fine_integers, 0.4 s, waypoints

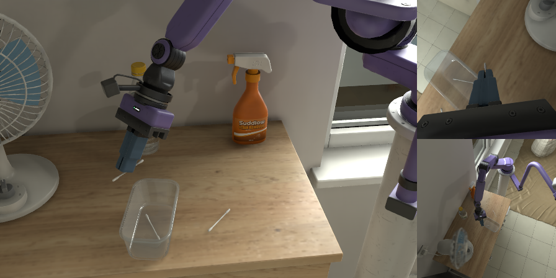R 416 403 111, 5 54 -84, 100 -10 0, 1. Camera -112 820 624, 51 -64 -57, -78 -62 0
41551,40268,11050,-19983,-18162,-5869,102

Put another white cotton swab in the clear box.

37281,42005,10589,-15258,-21499,-4532,0
